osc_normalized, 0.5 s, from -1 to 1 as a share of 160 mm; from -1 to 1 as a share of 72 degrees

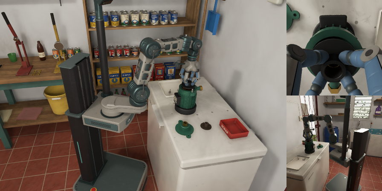R 490 272 222, -1 0 -100, 28 96 0, 32, tips 0 -26 157, 24 0 157, 0 26 157, -27 0 157. Base. Camera 589 -1018 927, -25 80 -54, 95 31 1

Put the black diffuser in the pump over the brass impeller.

[-0.002, 0.007, -0.080, 0.000, 0.000, 0.000, 0.78, 0.000, 0.000, 0.000, 0.000, 0.000, 0.000, 0.000, 0.000, 0.000, 0.000, 0.000, 0.000, 0.000, 0.000, 0.000]
